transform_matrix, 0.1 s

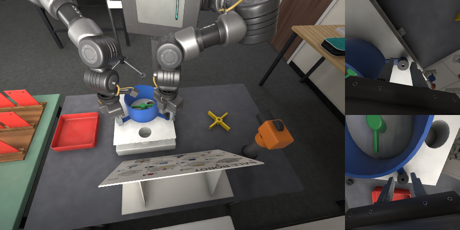R 582 -83 129, 0 0 -100, 79 62 0, 40. L 521 108 128, 0 0 -100, 52 85 0, 40. Base. Camera 907 162 667, -58 -5 -81, -15 99 5
right matrix: -0.616 0.788 0.001 0.582 0.788 0.616 0.002 -0.083 0.001 0.002 -1.000 0.129; gripper: 0.040
left matrix: -0.852 0.524 -0.002 0.521 0.524 0.852 0.002 0.108 0.003 0.000 -1.000 0.128; gripper: 0.040
base: 0.000 0.000 0.000

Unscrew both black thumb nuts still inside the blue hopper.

right matrix: -0.118 0.993 0.002 0.582 0.993 0.118 0.001 -0.083 0.001 0.002 -1.000 0.129
left matrix: -0.447 0.894 -0.001 0.522 0.894 0.447 0.003 0.108 0.003 0.001 -1.000 0.128
